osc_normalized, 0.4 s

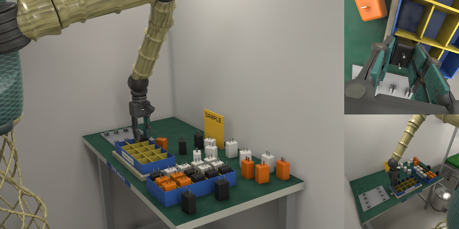R 651 -138 81, -1 1 -100, -94 35 1, 34. Base. Camera -500 -1354 674, 71 64 -29, 66 -75 -5

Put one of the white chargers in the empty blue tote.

[0.075, -0.135, 0.239, 0.003, -0.003, 0.006, 0.08, 0.000, 0.000, 0.000]
